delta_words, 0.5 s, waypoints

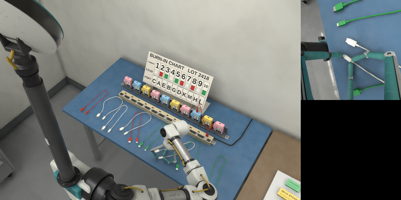R 1 1537 882, -33 94 -7, 93 34 18, 25, tips 0 -34 175, 10 5 167, -10 5 167. Base. Camera 2300, -3 75 66, 100 4 0

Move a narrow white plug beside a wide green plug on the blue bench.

R right 2 down 2 tipaway 0 close 10t500510492i498499500m502499500 B500500500
